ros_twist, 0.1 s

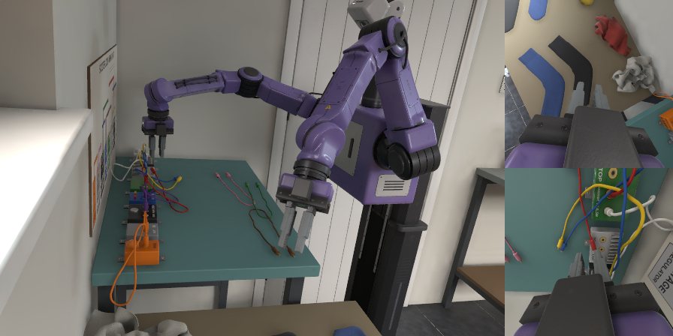R 630 -320 929, -1 -9 -100, 99 15 -2, 21. L 466 445 993, 34 42 -84, 77 -64 -1, 20. Base. Camera 777 1058 1349, -32 -90 -31, -95 30 11

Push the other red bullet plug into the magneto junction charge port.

right_twist: {linear: {x: 0.004, y: 0.000, z: -0.040}, angular: {x: 0.00, y: 0.00, z: 0.00}}
right_gripper: {position: 0.021}
left_twist: {linear: {x: 0.000, y: 0.000, z: 0.000}, angular: {x: 0.00, y: 0.00, z: 0.00}}
left_gripper: {position: 0.020}
cmd_vel: {linear: {x: 0.000, y: 0.000}, angular: {z: 0.00}}
